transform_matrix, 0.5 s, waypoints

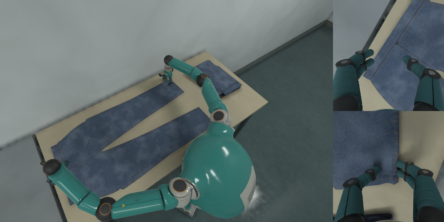R 620 -499 18, 1 0 -100, 92 -40 1, 34, tips 0 -26 145, 12 24 147, -12 24 147. L 688 482 132, 35 4 -94, 12 -99 0, 65, tips 0 42 145, 12 -40 147, -12 -41 147. Base. Camera 67 431 1195, 28 -48 -83, -84 -54 3
right matrix: 0.396 0.918 0.013 0.620 0.918 -0.396 -0.003 -0.499 0.002 0.013 -1.000 0.018; gripper: 0.034; thumb: 0.000 -0.026 0.145; index: 0.012 0.024 0.147; middle: -0.012 0.024 0.147
left matrix: 0.930 0.123 0.346 0.688 0.116 -0.992 0.040 0.482 0.348 0.003 -0.938 0.132; gripper: 0.065; thumb: 0.000 0.042 0.145; index: 0.012 -0.040 0.147; middle: -0.012 -0.041 0.147
base: 0.000 0.000 0.000

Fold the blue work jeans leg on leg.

right matrix: 0.397 0.918 0.015 0.614 0.918 -0.397 -0.004 -0.496 0.002 0.016 -1.000 0.016; gripper: 0.019; thumb: 0.000 -0.019 0.146; index: 0.012 0.015 0.147; middle: -0.012 0.015 0.147
left matrix: 0.930 0.123 0.345 0.688 0.116 -0.992 0.040 0.482 0.348 0.003 -0.938 0.132; gripper: 0.066; thumb: 0.000 0.042 0.146; index: 0.012 -0.041 0.147
